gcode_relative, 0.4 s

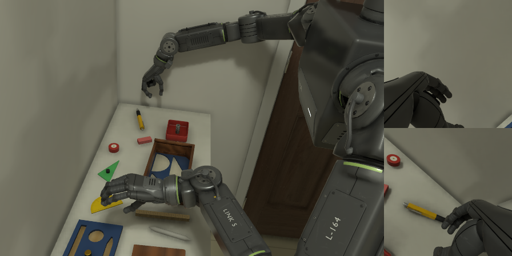R 533 -439 891, -30 3 -95, 95 8 -30, 28, tips 12 19 105, 20 59 105, 5 60 105, -8 34 55, -18 33 50. L 492 164 956, 63 15 -76, -77 -4 -64, 45, tips 12 -10 105, 18 -68 105, 3 -68 105, -10 -68 102, -24 -71 92. Base. Camera 338 636 1516, 3 -82 -57, -99 -12 12

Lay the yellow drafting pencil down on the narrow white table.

M2
